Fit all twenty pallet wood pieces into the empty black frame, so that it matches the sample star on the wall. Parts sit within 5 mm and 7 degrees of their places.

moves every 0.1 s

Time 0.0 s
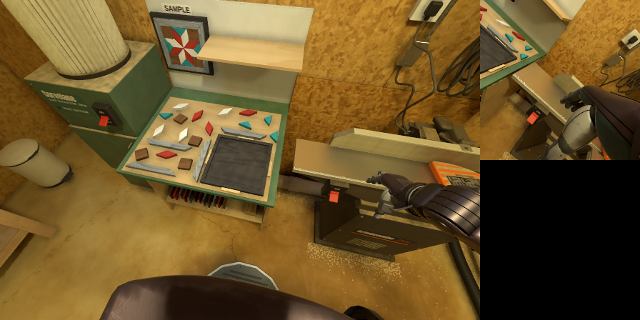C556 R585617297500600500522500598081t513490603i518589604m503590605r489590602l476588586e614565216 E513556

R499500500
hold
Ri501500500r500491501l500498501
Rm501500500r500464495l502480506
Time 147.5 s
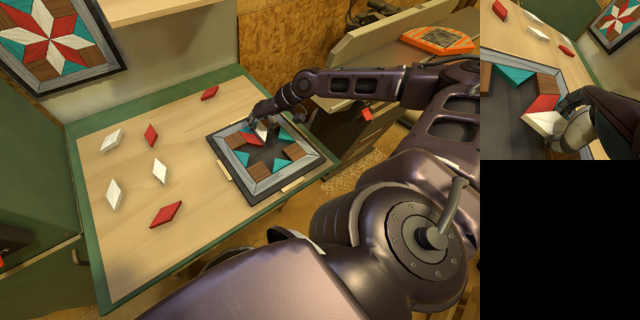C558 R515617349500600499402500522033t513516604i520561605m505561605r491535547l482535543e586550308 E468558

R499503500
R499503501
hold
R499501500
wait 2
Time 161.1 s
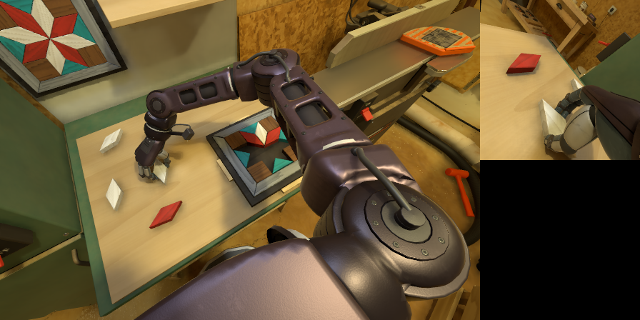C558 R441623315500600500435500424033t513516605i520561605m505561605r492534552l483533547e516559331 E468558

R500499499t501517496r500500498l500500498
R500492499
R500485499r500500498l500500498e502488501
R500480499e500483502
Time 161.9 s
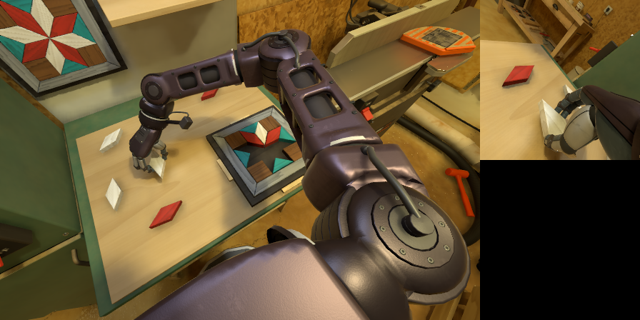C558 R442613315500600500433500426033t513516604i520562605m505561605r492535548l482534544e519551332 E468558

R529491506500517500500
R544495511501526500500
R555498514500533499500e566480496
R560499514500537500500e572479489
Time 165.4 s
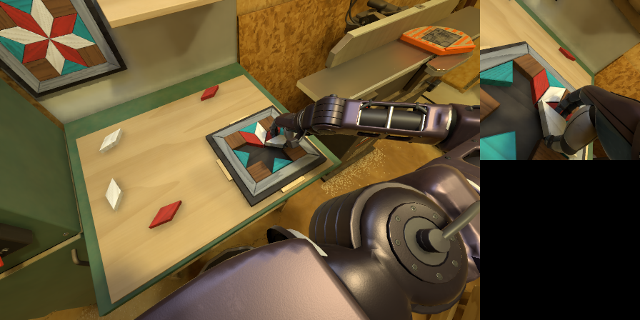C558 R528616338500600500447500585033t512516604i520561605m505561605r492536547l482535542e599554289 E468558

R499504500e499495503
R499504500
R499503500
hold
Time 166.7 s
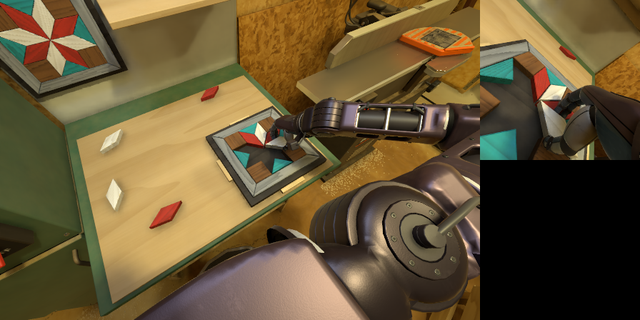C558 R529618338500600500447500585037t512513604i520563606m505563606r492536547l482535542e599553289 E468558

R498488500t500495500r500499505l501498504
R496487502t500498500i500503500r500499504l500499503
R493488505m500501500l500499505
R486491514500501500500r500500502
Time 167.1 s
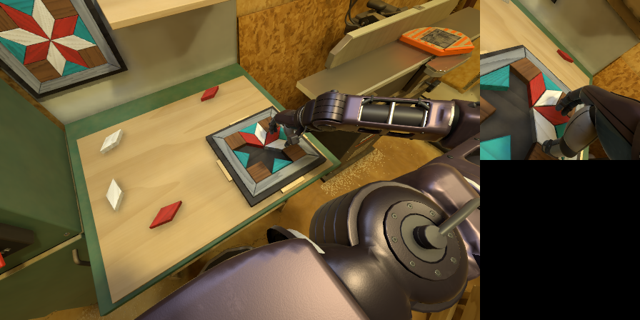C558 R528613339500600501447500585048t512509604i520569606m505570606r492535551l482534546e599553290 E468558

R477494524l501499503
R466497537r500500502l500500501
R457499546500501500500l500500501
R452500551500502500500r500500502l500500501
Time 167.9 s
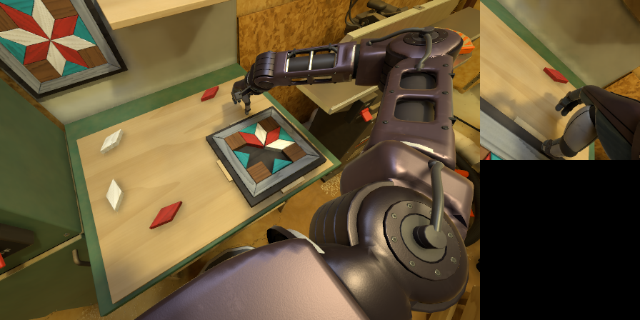C558 R497612372500600499450501587048t512509604i520569606m505570606r492534555l482533550e566546323 E468558

R452499552e435498526
R452499552501501500500e433504520
R454500551501501500500
R461504542501502500500
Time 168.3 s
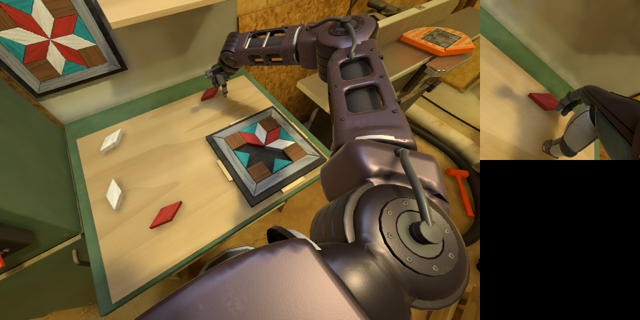C558 R479612392501600499451501587048t512509604i520569606m505570606r492533555l482533550e540547332 E468558

R471510531
R483515519
R491516511
R497511504
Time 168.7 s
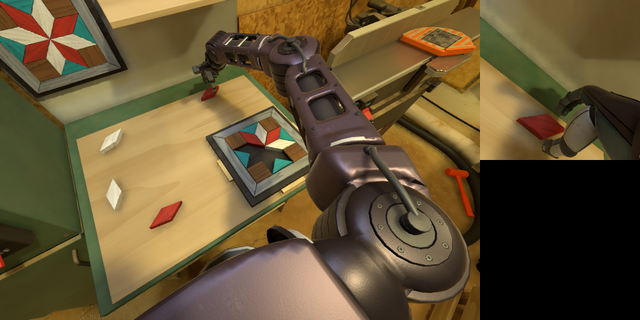C558 R471617401501600499453501588048t512509604i520569606m505570606r492533555l482533550e523555332 E468558

R499504501
hold
hold
hold
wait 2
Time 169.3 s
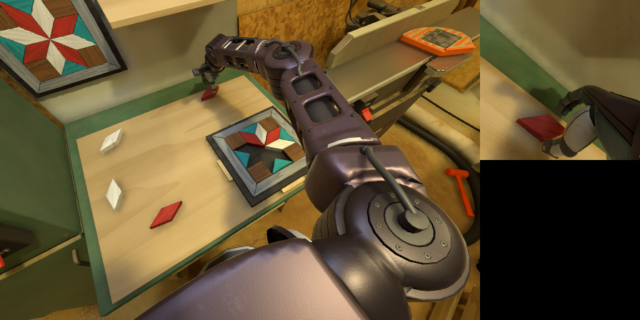C558 R470618402501600500453501588048t512509604i520569606m505570606r492533555l482533550e522556332 E468558

R501498498
hold
hold
hold
R499505499501500501500t501505500i500496500m500495500
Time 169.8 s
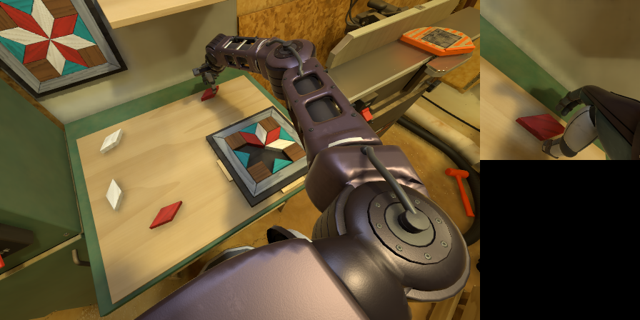C558 R471618402501600500453501588048t512509604i520569606m505570606r492533555l482533550e523556332 E468558

R499511499
R499513498t500505500i500495500m500495500
R500510498t500504500i500495500m500494500
R500506499t500504500i500494500m500494500
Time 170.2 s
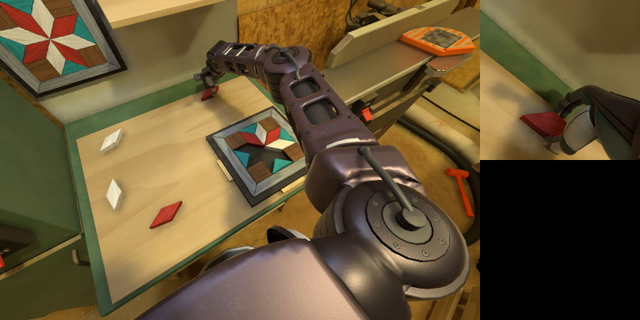C558 R470622402500600500453499588037t513515604i520564606m505563606r492533555l482533550e522558331 E468558

R500503499t500501500i500494500m500497500
Rt500504499i500498499m500498499
Rt501512498i499497499m500496498r500501498l501500498
Rt501518496i499494498m500493497r500500497
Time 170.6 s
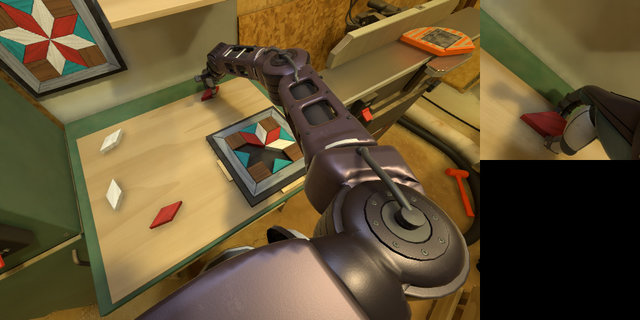C558 R470623402500600500453499588034t513515604i520562605m505561605r492534554l482533549e522559331 E468558

Ri499493499l501500498
Rt501517497i499491499m500492498r500500498l500500498
Rr500500498l500500498
Rr500500498l500500498
R500498499r500500498l500500498
R500492498
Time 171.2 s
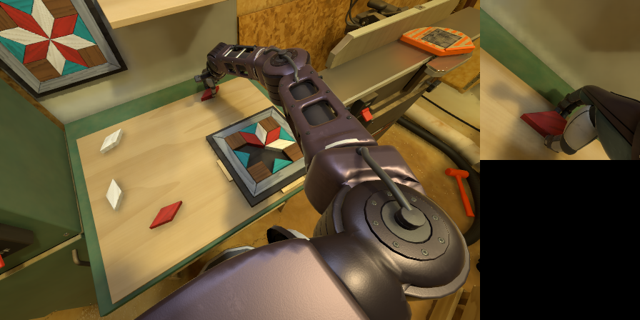C558 R470623402500600500453499588033t513516604i520561606m505561605r492534550l482533546e522559331 E468558

R500484498r500500498l500501498
R500479498
R500478499
R501481496500498500500r499501499l500501499e507485502
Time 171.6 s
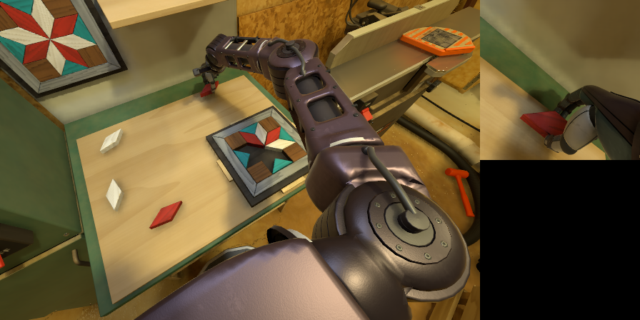C558 R470617402500600501453499588033t513516604i520561606m505561605r492533549l482534544e524555332 E468558

R504483493500496500500e513485502
R511487485500491500500
R519491475500485500500
R528494463500477500500r500501499
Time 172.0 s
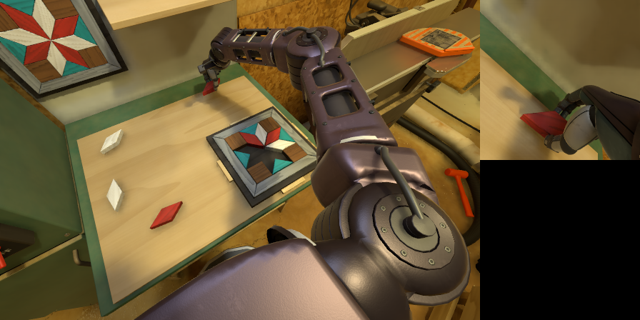C558 R474612397500600501443499582033t513516604i520561606m505561605r491534548l482535543e534550332 E468558

R536497453499470500500
R539499448499467500500
R540499447499466500500
R539500447500466500500e553502478
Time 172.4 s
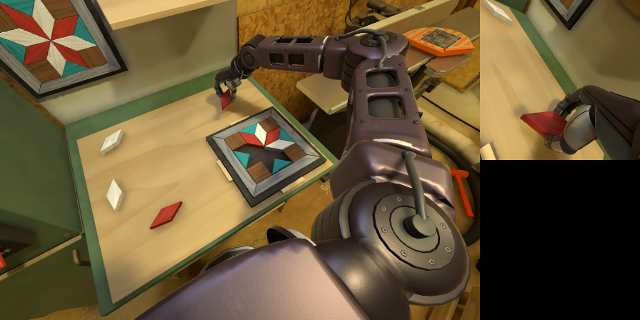C558 R488612379500600501415499553033t512516604i520561606m505561605r492535547l482535543e559550327 E468558

R540500447500466500500
R540500447499466500500
R539499448499467500500
R539500447499466500500
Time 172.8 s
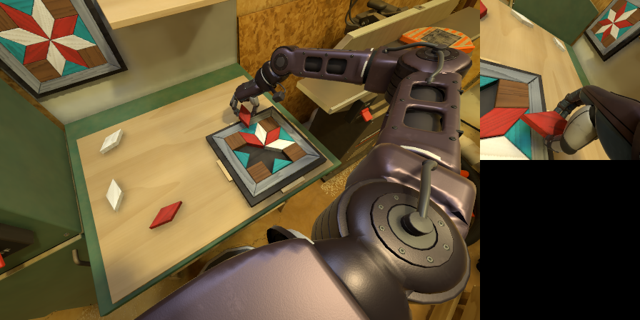C558 R504611359500600501401499511033t512516604i520561606m505561605r492535547l482535543e576551317 E468558

R540500447499466500500
R540500447499466499500
R539500449499467499500
R532504458499472500500
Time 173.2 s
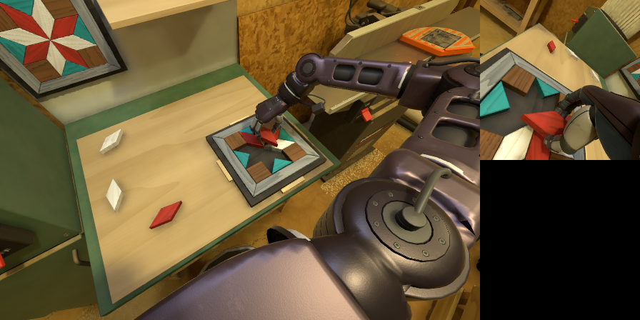C558 R519612339500600501406500467033t512516604i520561606m505561605r492535547l482535543e588551306 E468558

R524508468499478500500
R515511480499486499500
R508510489499492499500
R503507495
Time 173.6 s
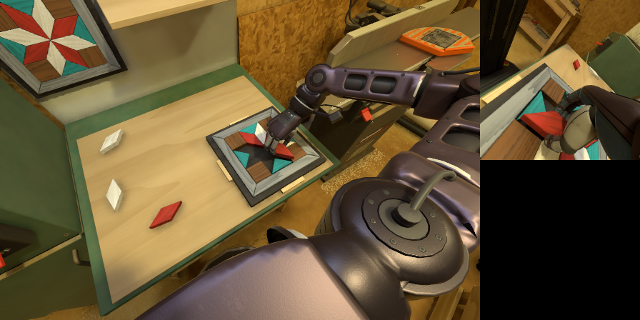C558 R527615330500600501415500447033t512516604i520561606m505561605r492535547l482535543e591551302 E468558

hold
hold
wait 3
R498500500
hold
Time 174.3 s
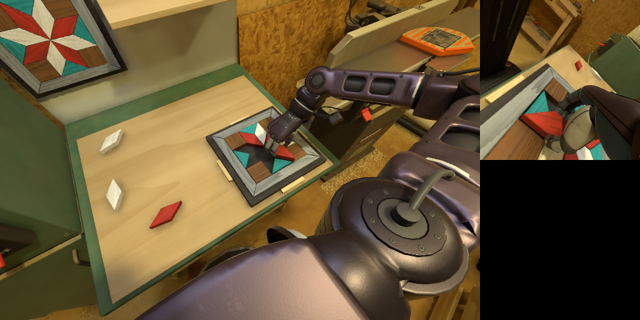C558 R527616329500600500415500447033t512516604i520561606m505561605r492535547l482535543e591551302 E468558

hold
hold
R499500500500501500500
R499501500
R499502500
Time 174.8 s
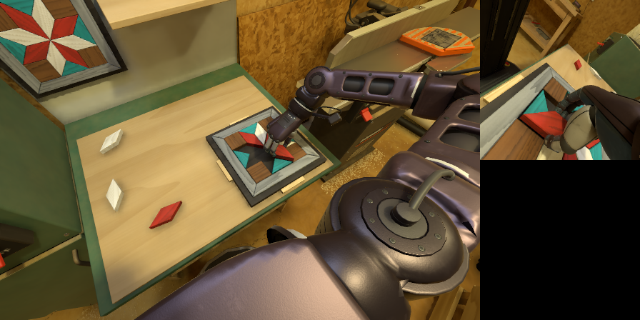C558 R526616330500600500415500447033t512516604i520561606m505561605r492535547l482535543e591551302 E468558

R499503500
R499504500
R500504499
R500504499
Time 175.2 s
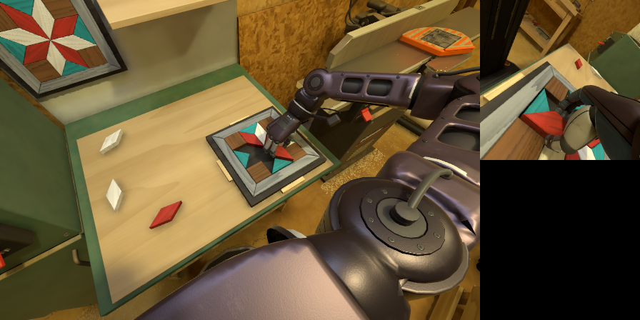C558 R526618330500600500415500447033t513516604i520561606m505561605r492535547l482535543e590551303 E468558

R500504499
R499503499
R499501498
hold
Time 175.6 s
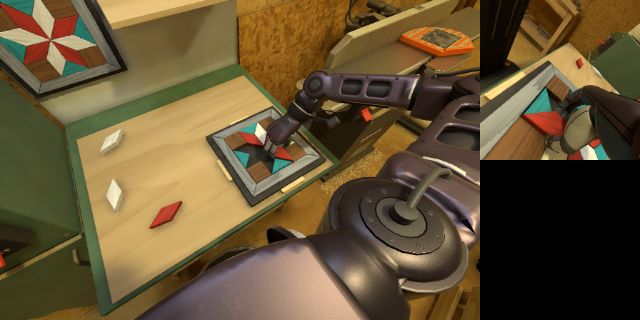C558 R527619329500600500415500447033t512516604i520561606m505561605r492535547l482535543e590551303 E468558

hold
hold
Rt501509499i500496499m500496499
R499499499t500501500i500499500m500499500
R499498499t500498500i500502500m500502500
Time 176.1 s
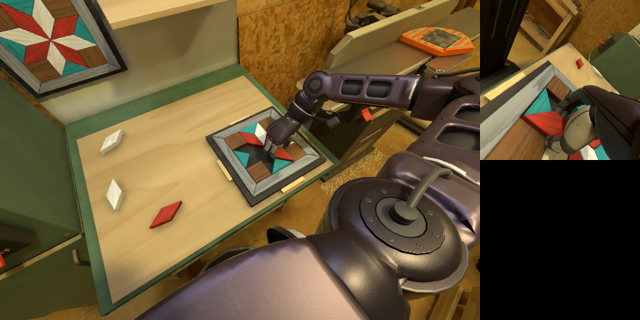C558 R526619329500600500415500447034t512515605i520561606m505562605r492535547l482535543e590551303 E468558

R500495500t500496500i500504500m500504500
R500491500t500493500i500509500m500508500r500500501l500500501
R499488499t501495500r500499505l501498502
R496487498t501498500i500504500m500503500r500500504l500498504
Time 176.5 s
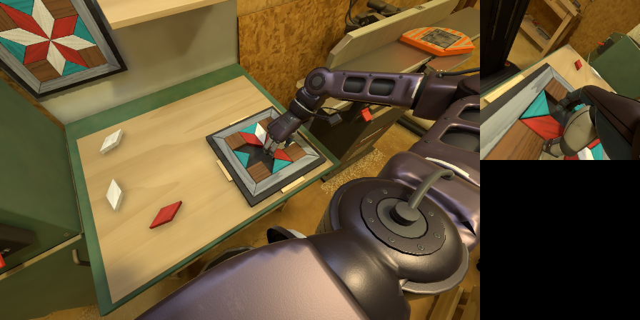C558 R527616329500600500415500447048t512509605i520569606m505569606r492535549l482534544e591551302 E468558

R492488497500500499500r500499503l500499503
R481491495i500499500r500500502
R470494492500499500500l500500501
R454496488500498500500r500500502l500500501
